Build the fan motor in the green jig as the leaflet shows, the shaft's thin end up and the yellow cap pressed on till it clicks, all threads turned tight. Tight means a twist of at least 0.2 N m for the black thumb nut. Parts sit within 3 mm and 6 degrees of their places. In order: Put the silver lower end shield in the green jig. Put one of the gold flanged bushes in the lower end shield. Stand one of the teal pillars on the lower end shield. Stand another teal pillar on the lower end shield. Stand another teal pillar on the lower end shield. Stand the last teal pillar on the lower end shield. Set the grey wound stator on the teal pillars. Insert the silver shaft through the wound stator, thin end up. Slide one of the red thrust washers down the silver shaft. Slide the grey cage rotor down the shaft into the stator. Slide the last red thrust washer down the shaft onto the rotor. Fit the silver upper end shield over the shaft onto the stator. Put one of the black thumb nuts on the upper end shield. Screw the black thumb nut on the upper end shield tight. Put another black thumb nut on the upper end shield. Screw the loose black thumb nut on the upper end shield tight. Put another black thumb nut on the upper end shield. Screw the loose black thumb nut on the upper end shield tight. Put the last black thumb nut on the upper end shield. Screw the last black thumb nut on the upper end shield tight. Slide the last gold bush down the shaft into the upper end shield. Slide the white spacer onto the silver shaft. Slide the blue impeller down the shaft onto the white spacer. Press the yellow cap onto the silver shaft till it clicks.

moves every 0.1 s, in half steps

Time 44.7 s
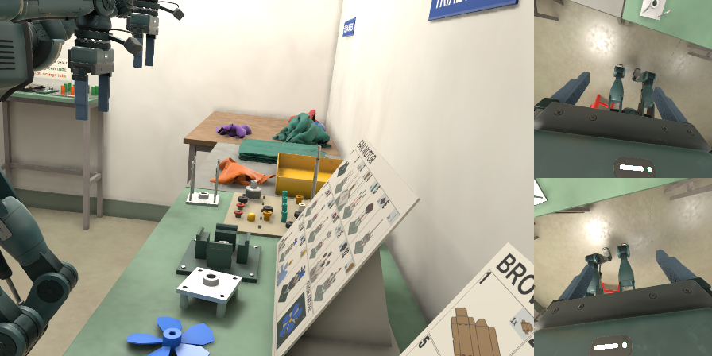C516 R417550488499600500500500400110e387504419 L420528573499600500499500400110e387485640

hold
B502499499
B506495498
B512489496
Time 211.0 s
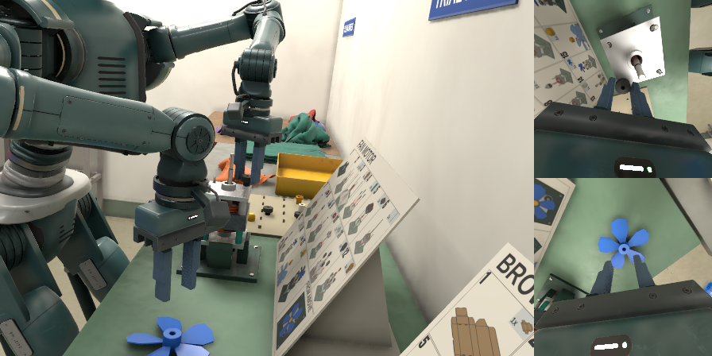C516 R477591395500600501440501420036e420520348 L496571473500600500414500551026e498492545

hold
L500500500500496500500
L500500500500508500500
L500500500500550500500
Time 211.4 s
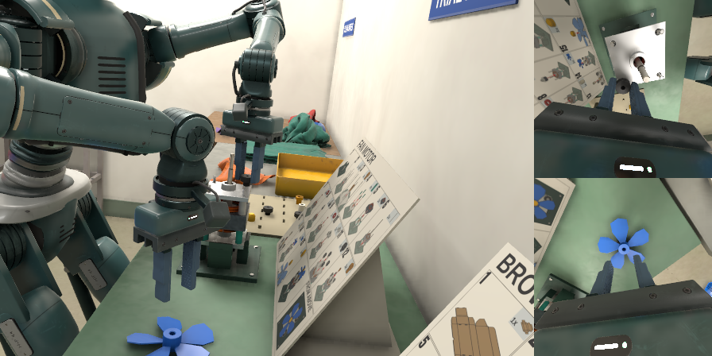C516 R477591395500600501440501420036e420520348 L496571473499600500414500552025e497491544

L500500500500594500500
L500500500500614500500
L500500500500618498500
L500500500500618498500
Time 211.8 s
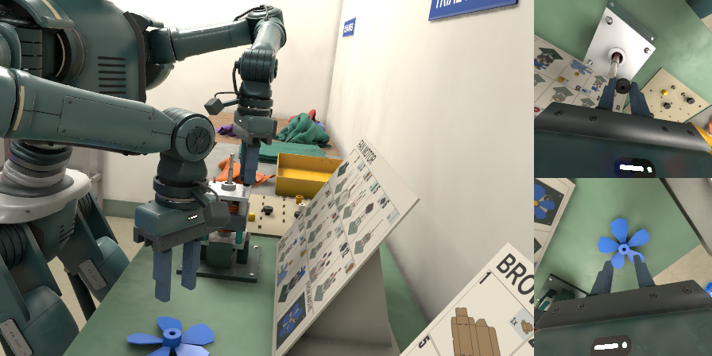C516 R477591395500600501440501420036e420520348 L496571473499600500480500598025e499495546

L500500500500620500500
L500500500500620500500
L500500500500620500500e502510502
L500500500500620500500
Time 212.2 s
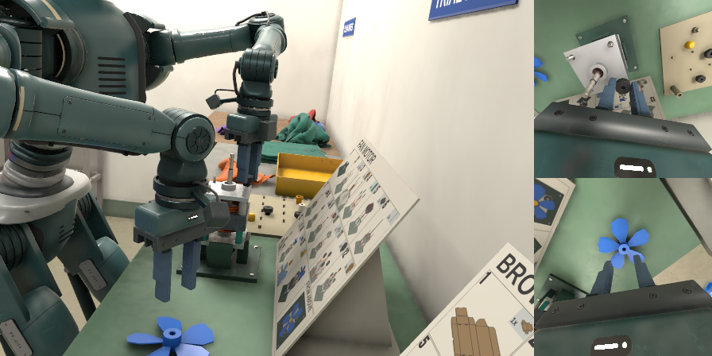C516 R477591395500600501440501420036e420520348 L496571473499600500563501578025e500499546

L500500500500620498500
L500500500500620498500
L500500500500618500500
L500500500500620500500
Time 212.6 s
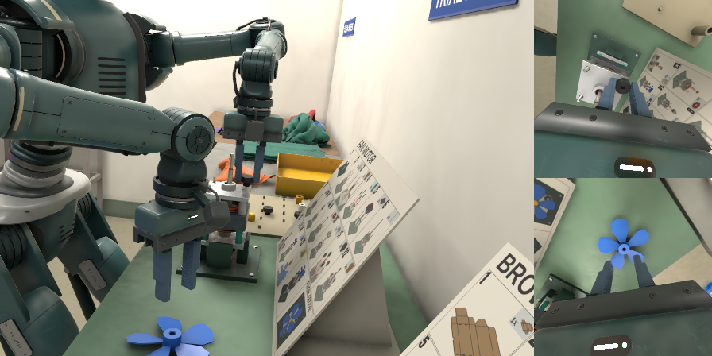C516 R477591395500600501440501420036e420520348 L496571473499600500600501502025e500502547

L500500500500620500500
L500500500500620498500e502508502
L500500500500620498500
L500500500500620500500
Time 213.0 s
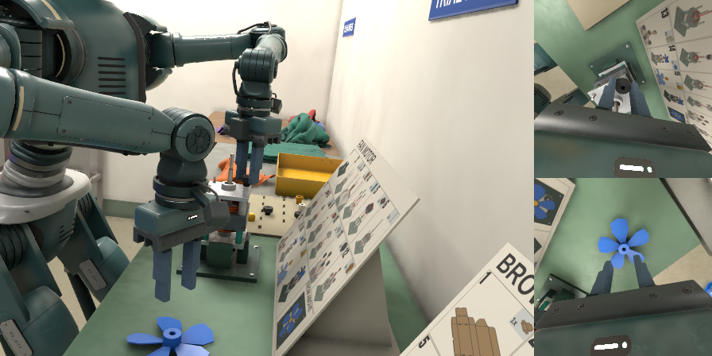C516 R477591395500600501440501420036e420520348 L496571473499600500573501432025e501505547

L500500500500620500500
L500500500500618500500e500504498
L500500500500618500500
L500500500500620500500
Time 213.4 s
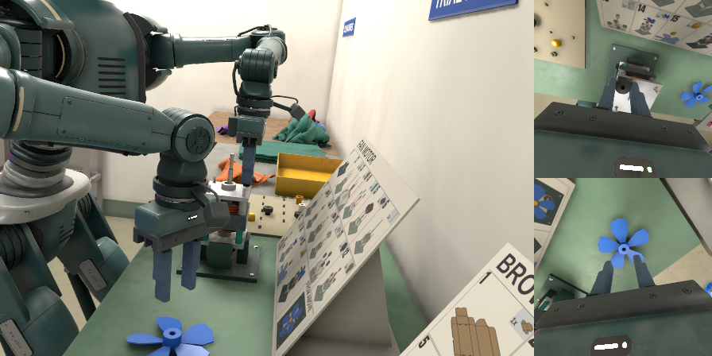C516 R477591395500600501440501420036e420520348 L496571473499600500484500401025e501507548

L500500500500620500500
L500500500500620500500
L500500500500620500500
L500500500500620500500e500502500
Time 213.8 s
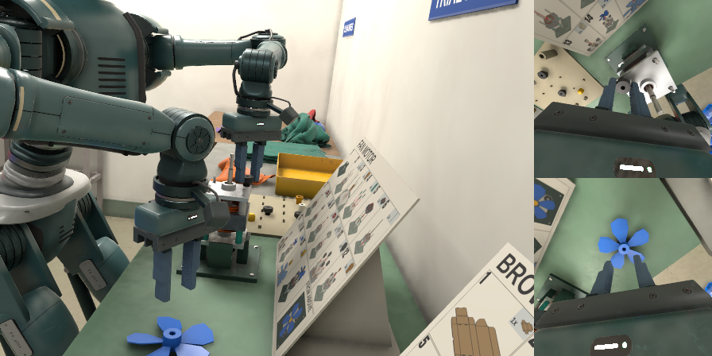C516 R477591395500600501440501420036e420520348 L496571473499600500414499449025e501510548

L500500500500612500500
L500500500500572500500
hold
hold
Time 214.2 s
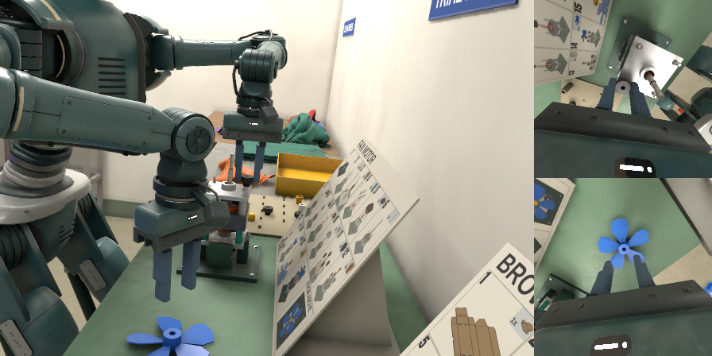C516 R477591395500600501440501420036e420520348 L496571473499600500401499490025e501510548

hold
L500500500500500500510
L500500500500500500509
hold
hold
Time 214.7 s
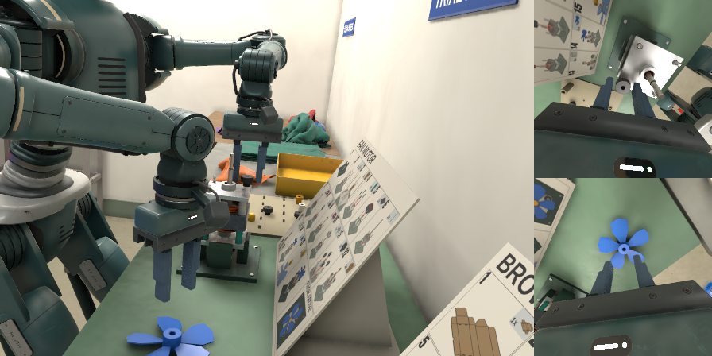C516 R477591395500600501440501420036e420520348 L496571473499600500401499490034e501510548

L500500500500474500500
L500500500500428500500
L500500500500394500500
L500500500500382500500e498486498
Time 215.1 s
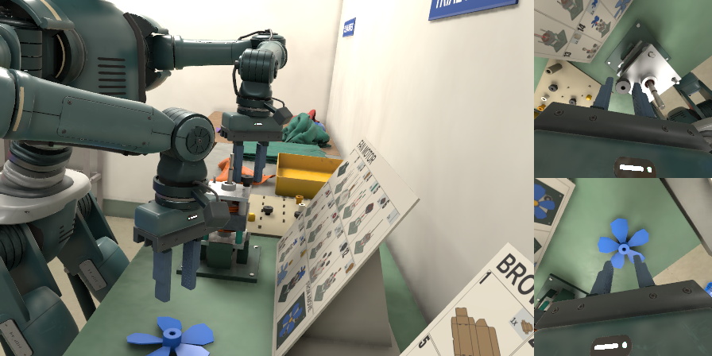C516 R477591395500600501440501420036e420520348 L496571473499600500410499457034e501510548

L500500500500380500500
L500500500500380500500
L500500500500382500500
L500500500500382500500
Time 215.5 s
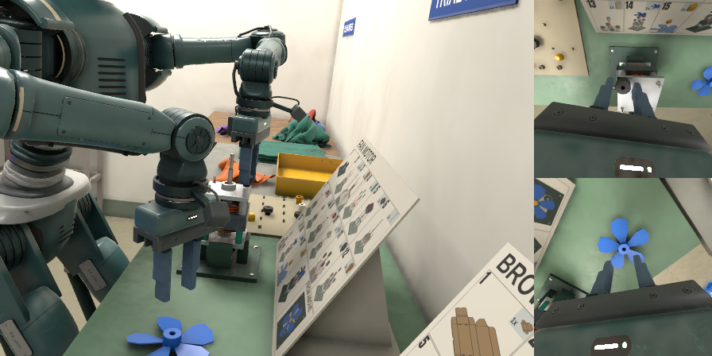C516 R477591395500600501440501420036e420520348 L496571473499600500475500403034e501507547

L500500500498380500500
L500500500498380500500e498486500
L500500500500380500500
L498500500500380500500
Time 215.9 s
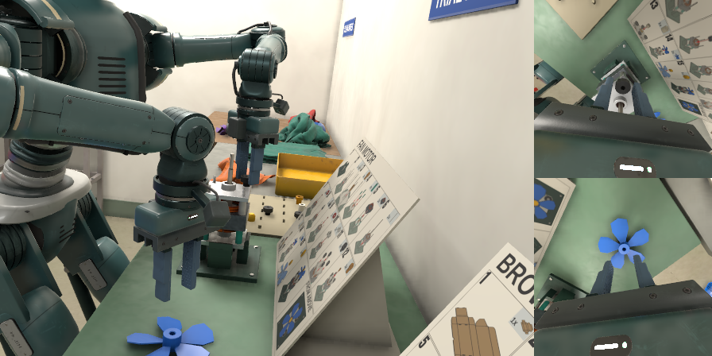C516 R477591395500600501440501420036e420520348 L496571473500600500558500419034e501505547

L500500500500382502500
L500498500500382502500e498488502
L500500500500380500500
L500500500500380500500
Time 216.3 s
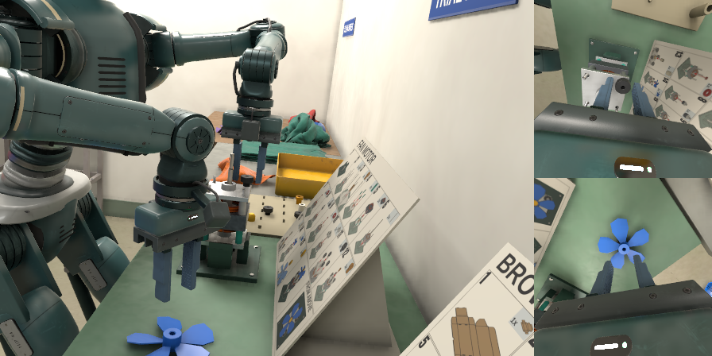C516 R477591395500600501440501420036e420520348 L496571473499600500600501504034e500503547

L500500500500380500500e496482497
L500500500500382500500
L500500498500382500500
L500500500500380500500
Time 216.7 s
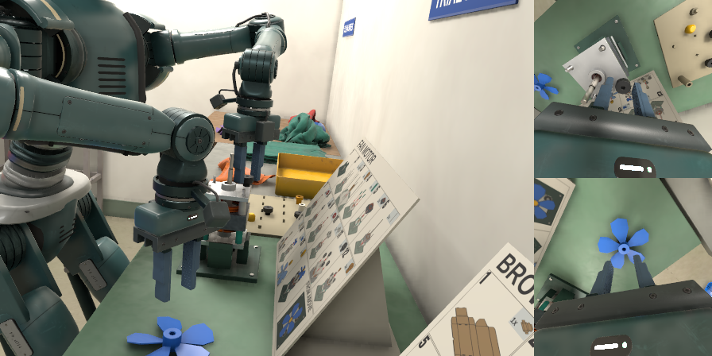C516 R477591395500600501440501420036e420520348 L496571473499600500561501579034e500500546

L500500500500380500500
L498500500500380500500e495478495
L500498500500382500500
L500500500500382500500
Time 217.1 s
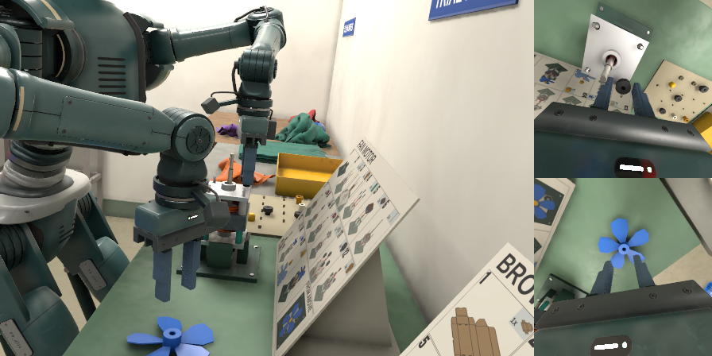C516 R477591395500600501440501420036e420520348 L496571473500600500478500598034e499496545

L500500500500380500500
L500500500500380500500e493478493
L500498500500408500466
L500500500500454500500
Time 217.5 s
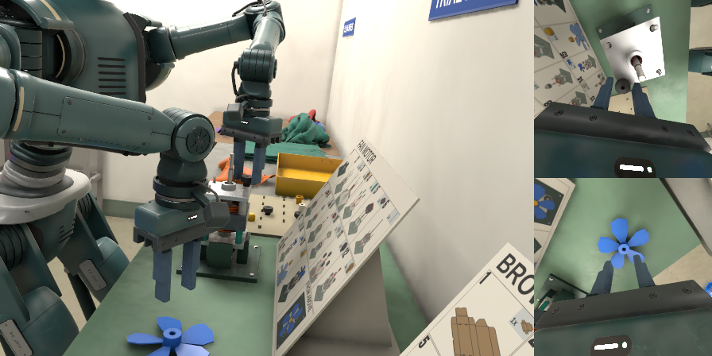C516 R477591395500600501440501420036e420520348 L496571473500600500415500552031e498492544

hold
hold
L500500500500526500500
L500502500500572500500
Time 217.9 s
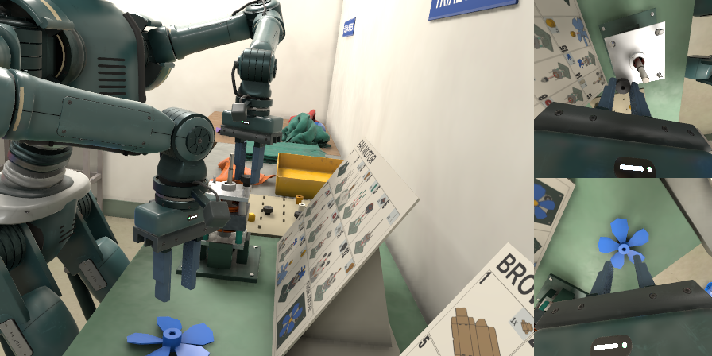C516 R477591395500600501440501420036e420520348 L496571473500600500413500549025e498492544

L500502500500608500500
L500502500500620500500
L500502500500620500500
L500502500500620500500e504514503
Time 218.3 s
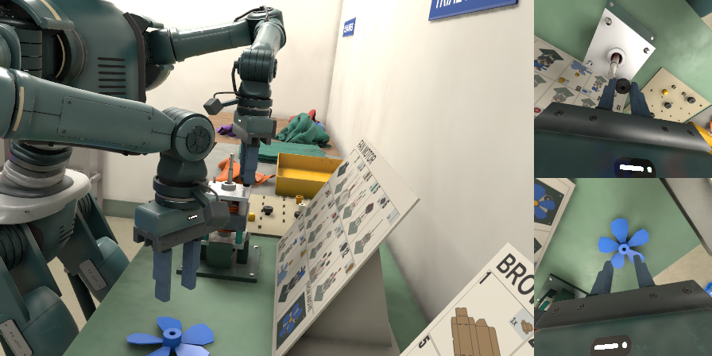C516 R477591395500600501440501420036e420520348 L496571473500600500471500596025e499497546

L500502500500620500500
L500502500500620500500
L500502498500620500500
L500502498500620500500
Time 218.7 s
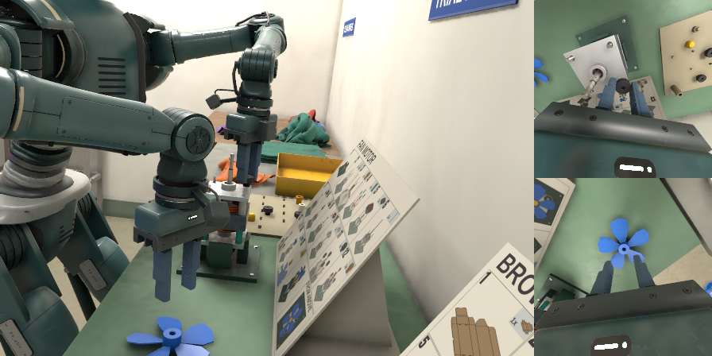C516 R477591395500600501440501420036e420520348 L496571473499600500555501584025e500500547

L500502498500620498500
L500502498500620498500
L500502498500620500500e502508500
L500502498500622500500
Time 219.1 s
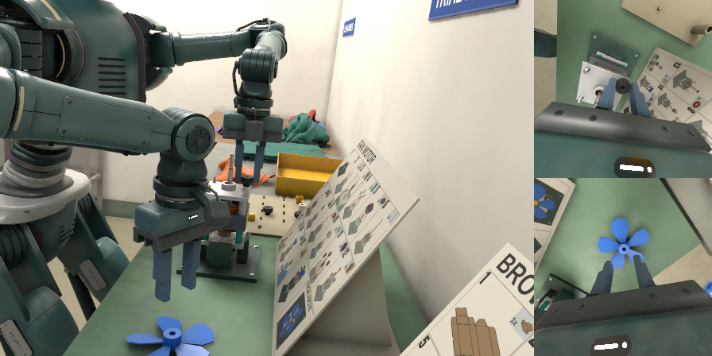C516 R477591395500600501440501420036e420520348 L496571473499600500600501500025e500503547

L500502498500622500500
L500502498500620500500
L498502498500620500500
L498502498500620500500
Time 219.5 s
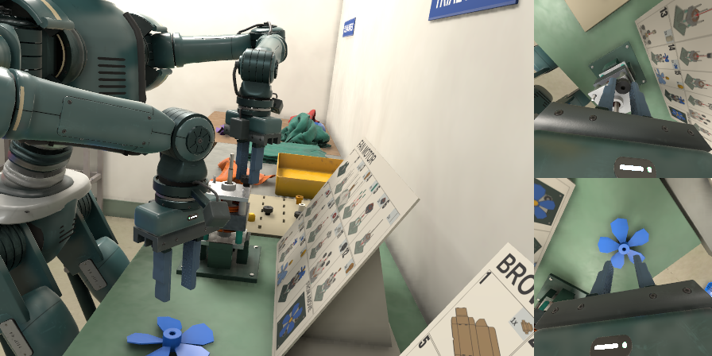C516 R477591395500600501440501420036e420520348 L496571473499600500564501423025e501506547

L498502500500620500500e502508502
L498502500500620500500
L498502500500616500500
L498502500500606500500
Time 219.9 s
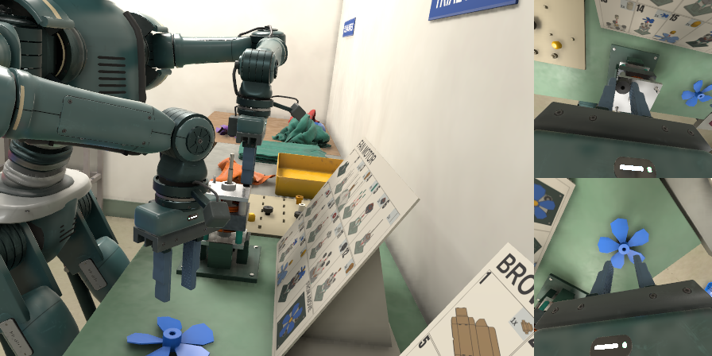C516 R477591395500600501440501420036e420520348 L496571473499600500482500402025e501508548

L498502500500598500500
L498502500500596500500
L498502500500588500500e500500502
L500502500500574500500
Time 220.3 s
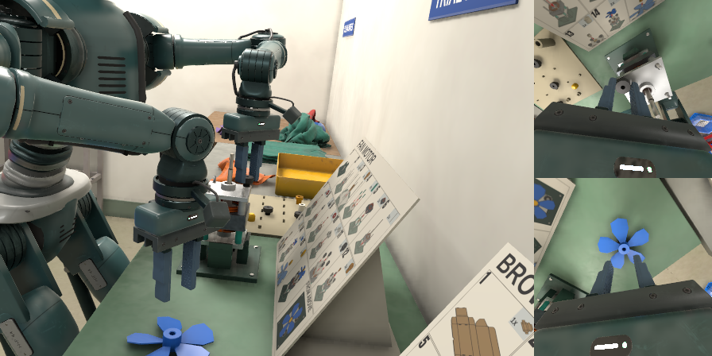C516 R477591395500600501440501420036e420520348 L496571473500600500429499429025e501509548

L500502500500558500500
L500502500500542500500
L500500500500528500500
hold
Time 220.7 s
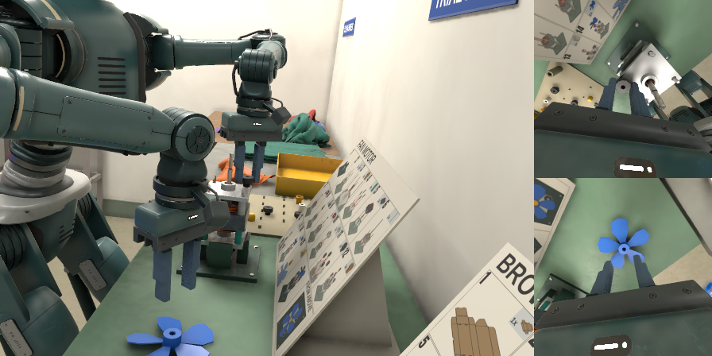C516 R477591395500600501440501420036e420520348 L496571473499600500408499460025e501509548

hold
hold
L500500500500510500500
L500500500500520500500
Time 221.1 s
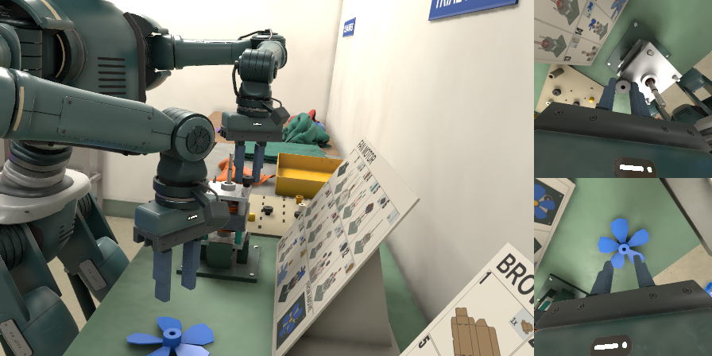C516 R477591395500600501440501420036e420520348 L496571473499600500406499465025e501510548

L500500500500522500500
L500500500500518500500
hold
hold
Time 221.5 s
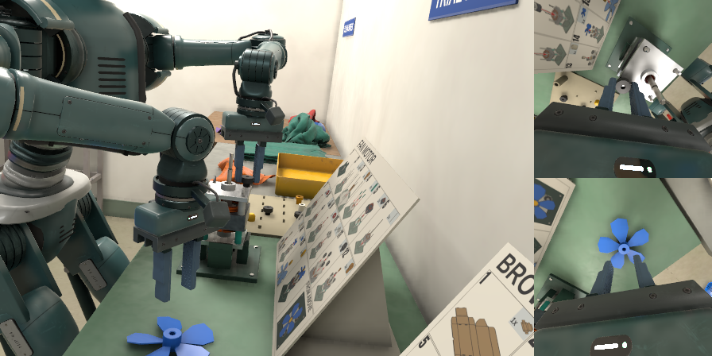C516 R477591395500600501440501420036e420520348 L496571473499600500403499476025e501510548

L500500500500502500510
hold
hold
hold
L500498500
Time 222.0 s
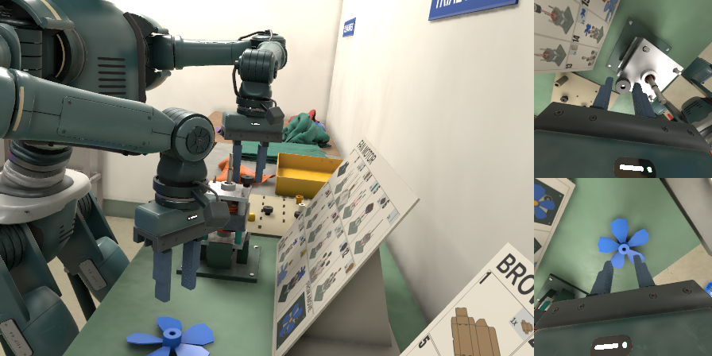C516 R477591395500600501440501420036e420520348 L496571473499600500403499476035e501510548

L500486500
L500474502
L503472517500492500500
L508480536500484500503
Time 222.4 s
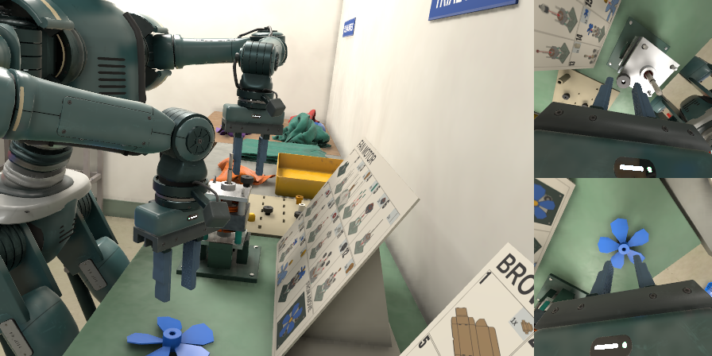C516 R477591395500600501440501420036e420520348 L496567474499600500403499474035e501508550

L518490564500474500500
L520498584500468500500
L523506595500464500500
L522512597500464500500e465506587
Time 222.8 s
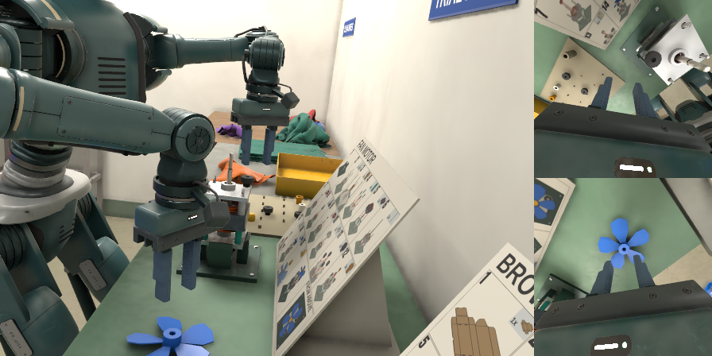C516 R477591395500600501440501420036e420520348 L501566490500600499411499454038e497508566

L523518595502464500500e459504588
L523524593500462500500
L523530591500462500500
L523536591502464500500
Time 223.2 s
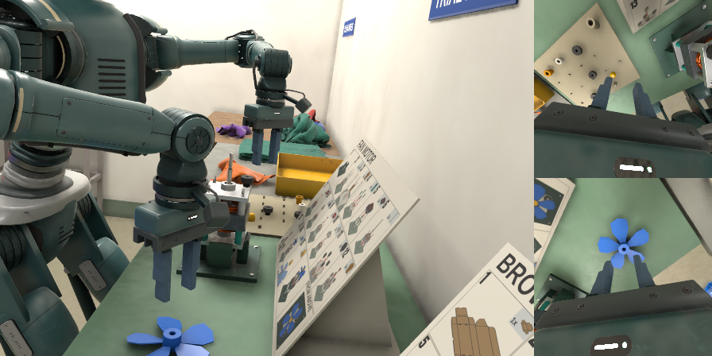C516 R477591395500600501440501420036e420520348 L506571510500600499427499431038e487511584

L522544587502464500500
L519552582500464500500
L516564574500464500500
L516572561500464500500e468520531
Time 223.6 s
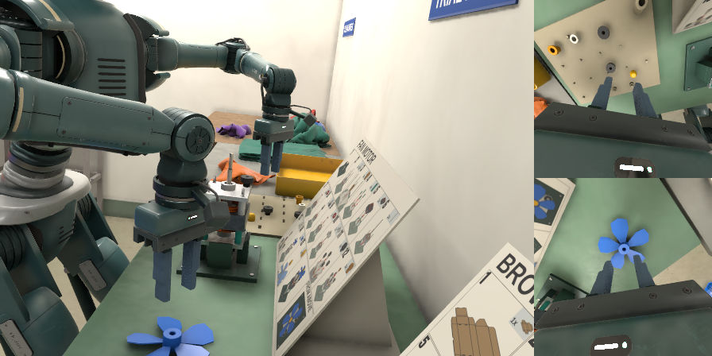C516 R477591395500600501440501420036e420520348 L510582528500600499448499414038e477517595

L512574540500466500500
L506570523500472500500
L502554511500484500500
L502534502
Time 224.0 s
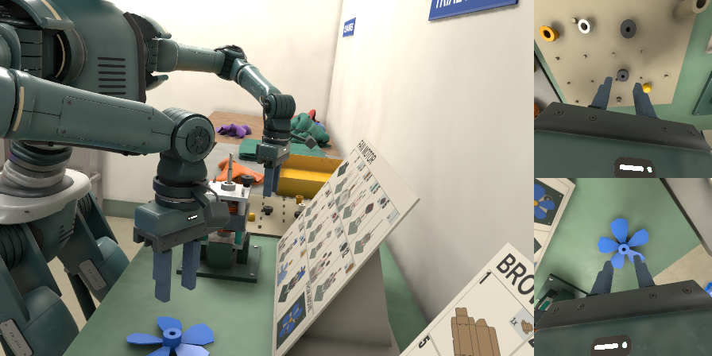C516 R477591395500600501440501420036e420520348 L511596534499600499466499406038e475521597

L500516498
hold
hold
hold
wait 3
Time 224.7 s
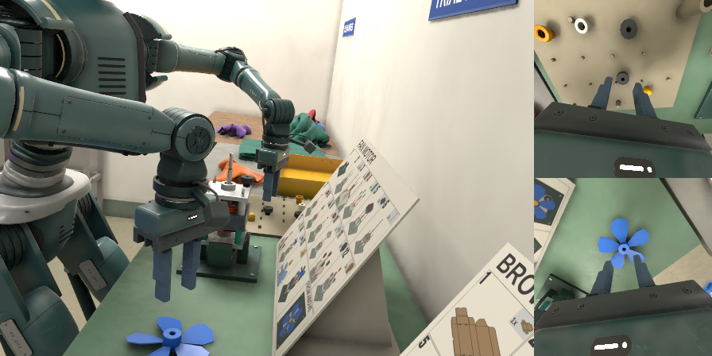C516 R477591395500600501440501420036e420520348 L511599534500600499466499406038e475522597

L498520500502500500500
L498540502
L498544502
L500532500
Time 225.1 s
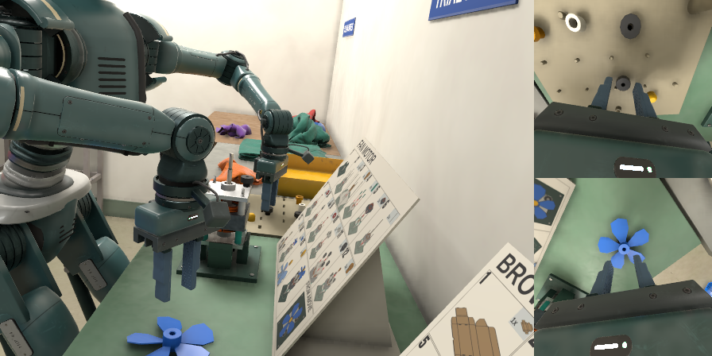C516 R477591395500600501440501420036e420520348 L511605534499600500466500406038e477524596

L500516500
L500506500
hold
L500500500500500500462
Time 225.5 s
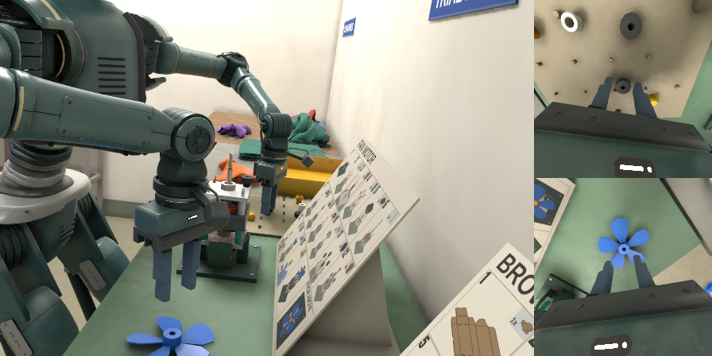C516 R477591395500600501440501420036e420520348 L511607534500600500467500406038e477525595

hold
hold
hold
hold
hold
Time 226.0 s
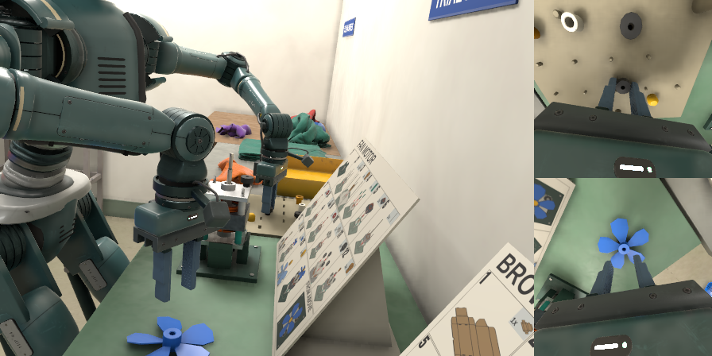C516 R477591395500600501440501420036e420520348 L511607534499600500467500406025e477525595

L498480500500494500500
L494458499500484500500
L485432493500464500500
L472416485500442502500
